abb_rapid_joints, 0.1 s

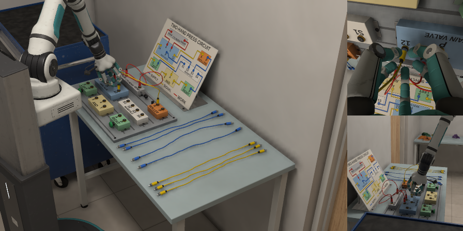R joints -31 43 109 135 -31 -136, 551 193 99, 26 -27 -93, 87 47 11, 29, tips 0 -22 147, 21 -7 146, 13 18 146, -14 19 147, -26 -5 147. Torso joints 793. Base. Camera -770 -1561 1346, 58 59 -55, 71 -70 0
MoveAbsJ [-31.4,43.2,108.6,134.6,-30.8,-135.7], vmax, fine, tool0;
g_MoveTo 29.3;
Set_thumb [0.0,-22.2,146.5];
Set_index [20.8,-6.7,146.5];
Set_middle [13.4,18.2,146.3];
Set_ring [-13.7,18.6,147.0];
Set_little [-25.6,-5.1,146.5];
Set_torso [792.9];
Set_base [0.0,0.0,0.0];

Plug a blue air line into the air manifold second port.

MoveAbsJ [-31.3,43.2,108.6,134.6,-30.8,-135.8], vmax, fine, tool0;
g_MoveTo 29.4;
Set_thumb [0.0,-21.5,146.4];
Set_index [20.2,-6.6,146.6];
Set_middle [12.7,17.4,146.5];
Set_ring [-13.5,18.2,147.0];
Set_little [-21.5,-6.6,146.9];
Set_base [0.0,0.1,0.0];
